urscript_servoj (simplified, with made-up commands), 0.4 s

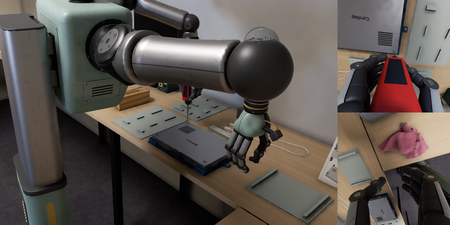R joints 139 78 -137 134 -84 6 -37, 356 -378 1032, 0 -1 -100, -100 0 0, 36, tips 0 -28 145, 23 26 146, 0 26 147, -23 26 147. L joints 99 38 -113 90 -71 7 66, 572 240 956, 1 -2 -100, -24 97 -2, 35, tips 0 28 144, 23 -23 146, 0 -25 146, -23 -21 146. Torso joints 800. Base. Camera -230 -948 1532, 46 78 -42, 87 -50 2
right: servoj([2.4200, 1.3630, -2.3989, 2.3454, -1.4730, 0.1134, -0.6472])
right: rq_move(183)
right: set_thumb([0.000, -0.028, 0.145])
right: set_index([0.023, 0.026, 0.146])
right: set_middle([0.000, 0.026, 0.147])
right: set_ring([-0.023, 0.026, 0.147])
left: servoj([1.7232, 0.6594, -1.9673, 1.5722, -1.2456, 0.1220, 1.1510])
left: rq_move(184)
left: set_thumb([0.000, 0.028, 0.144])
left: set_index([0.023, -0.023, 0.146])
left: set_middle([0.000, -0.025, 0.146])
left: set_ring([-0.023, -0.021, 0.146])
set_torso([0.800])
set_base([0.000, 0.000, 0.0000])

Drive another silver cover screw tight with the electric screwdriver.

right: servoj([2.4194, 1.3638, -2.3994, 2.3453, -1.4728, 0.1122, -0.6478])
right: rq_move(184)
right: set_middle([0.000, 0.025, 0.147])
left: servoj([1.7271, 0.6593, -1.9654, 1.5742, -1.2501, 0.1243, 1.1525])
left: rq_move(214)
left: set_thumb([0.000, -0.010, 0.125])
left: set_index([0.023, -0.002, 0.139])
left: set_middle([0.000, 0.000, 0.136])
left: set_ring([-0.023, -0.002, 0.138])
set_base([0.000, 0.000, -0.0001])
